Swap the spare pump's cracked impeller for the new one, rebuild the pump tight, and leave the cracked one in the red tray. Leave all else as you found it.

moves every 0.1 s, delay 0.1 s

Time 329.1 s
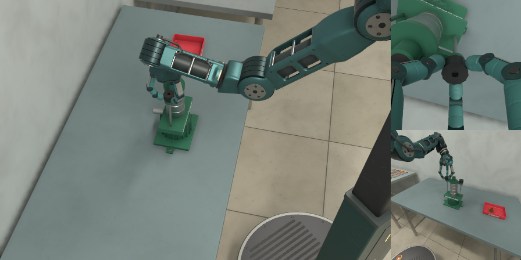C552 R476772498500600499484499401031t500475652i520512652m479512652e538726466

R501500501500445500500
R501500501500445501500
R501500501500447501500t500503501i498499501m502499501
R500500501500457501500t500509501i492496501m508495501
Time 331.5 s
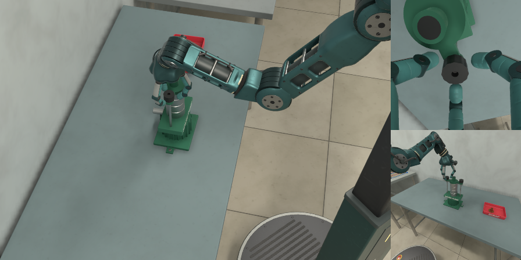C552 R476772497500600500562500421047t500467652i527516652m473516652e549733467

R500500501500471501500t500511500i490494500m509495500
R500500500500495500500t500509500i493496500m507496500
R500500500500518500500t500509497i489493495m511493495
R500500500500537500500t500519490i477487485m524486485
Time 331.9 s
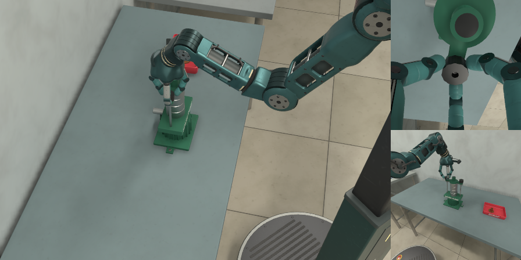C552 R476772498500600500580500440029t500477653i519511653m480512653e550733468

R501500500500549500500t500530482i465480472m536479472
R500499500500554500500t500528483i467481475m534480474
R500499500500555499500t500530481i465480472m537479470
R500499500500555499500
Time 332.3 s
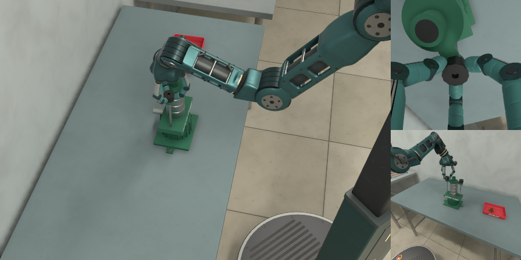C552 R476772498500600499521499402025t500479651i517510651m482511651e541728466

R500498500500553500500t500523488i472484481m529483480
R500498500501543500500t500508497i490494495m511494495
R500498500501531500500t500499500i501500500m500500501
R501498501500517500500t500499500m499501500
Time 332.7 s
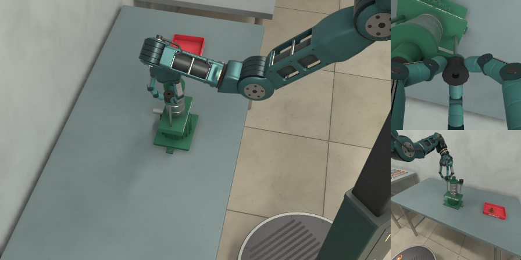C552 R476772498500600500458500409025t500479651i518510651m482511651e533721468

R501499501t500499500i501501500m499501500
Rt500498499i501501499m499501499
Rt500494500i505503500m496503500
Rt500492500i508504500m493504499
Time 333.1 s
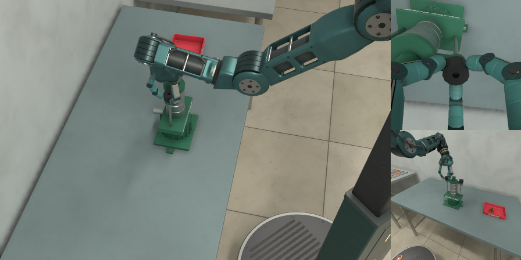C552 R476772498500600500444500417031t500476651i520512651m479512652e531719469

Ri507504501m493504500
Rt500496501m496502500
R500500499500497500500
R500500499500487500500
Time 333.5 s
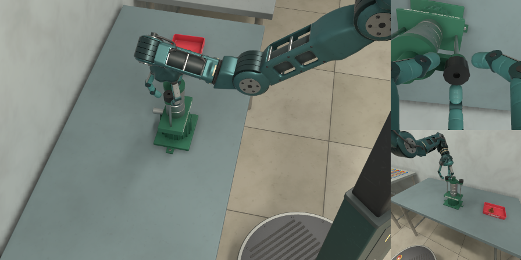C552 R476772498500600500445500417047t500468652i527516652m472516652e531719468

R500500499500474500500
R500500499500459500500
R499500500500449500500
R500501501500446500500t500498500
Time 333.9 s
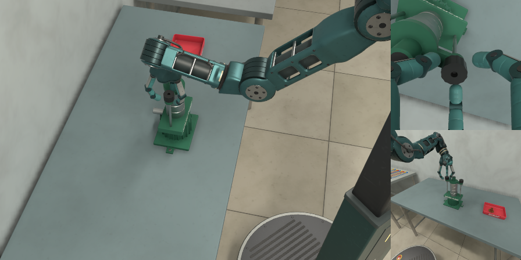C552 R476772497500600500488500401046t500469652i527516652m472516652e539726466

R500501502500445500500
R501500502500445501500
R501500501500449501500t500504500i497499500m502499500
R501500501500459500500t500510500i493496500m507496500
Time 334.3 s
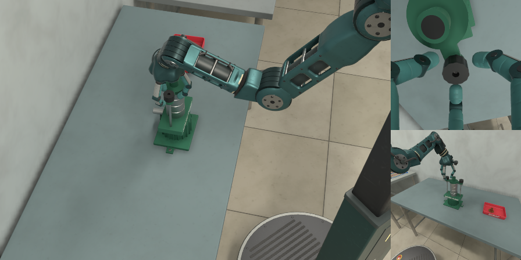C552 R476772498501600500557500418047t500468652i527516652m472516652e547732467

R500500500500475500500t500512500i490494500m509495500
R500500500500500500500t500510500i490494500m509495500
R500500500500522500500t500499500i496498500m504498500
R501500499500540500500t500502499
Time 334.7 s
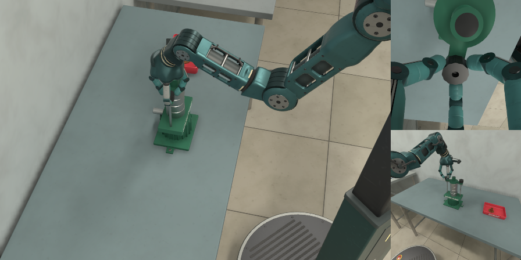C552 R476772498500600500579500439029t500478653i519511653m480512652e549733467

R501501499500551500500t500516493i483490490m517490491
R500501500500555500500t500528485i470482478m530483479
R500500500500555500500t500535479i463478470m537478470
R500499500500554499500t500533479
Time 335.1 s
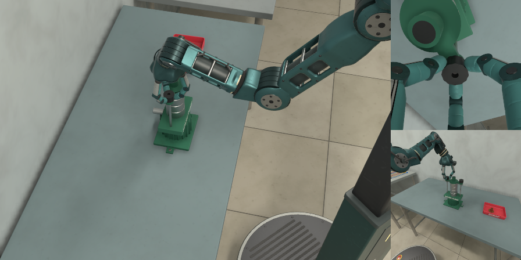C552 R476772498500600500516500401025t500479652i517510651m481511651e541728466

R500499500500551499500
R500499500500541500500t500532480i465479471
R500498501500529500500
R500498501500514500500
